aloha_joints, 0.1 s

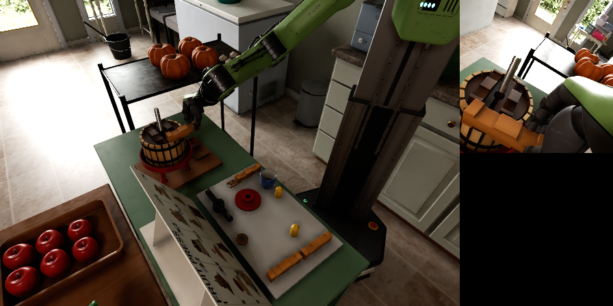R joints 10 41 87 -109 108, 403 -544 248, 6 -11 -99, -48 -88 7, 16, tips 15 30 124, 24 61 126, 6 61 125, -10 43 56. Torso joints 878. Base. Camera 967 -110 771, -64 -35 -68, -46 89 -2
[0.182, 0.722, 1.516, -1.898, 1.890, 0.17, 0.015, 0.030, 0.124, 0.024, 0.061, 0.126, 0.006, 0.061, 0.125, -0.010, 0.043, 0.056, 0.878, 0.000, 0.000, 0.000]

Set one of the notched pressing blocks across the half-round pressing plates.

[0.185, 0.721, 1.516, -1.899, 1.889, 0.02, 0.018, 0.055, 0.114, 0.021, 0.046, 0.120, 0.005, 0.051, 0.120, -0.010, 0.043, 0.056, 0.878, 0.000, 0.000, -0.061]
